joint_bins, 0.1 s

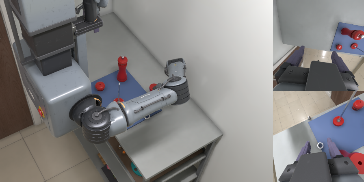R joints 90 6 -124 66 -69 51 -16, 428 -49 110, -61 18 -78, 28 96 0, 58. L joints -21 114 17 117 -74 17 128, 384 443 281, 0 0 -100, 0 -100 0, 94. Torso joints 587. Base. Camera -275 -870 1566, 38 50 -78, 84 -54 6

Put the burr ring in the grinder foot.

121 131 131 123 132 126 133 159 128 128 128 127 128 128 128 255 128 128 128 128
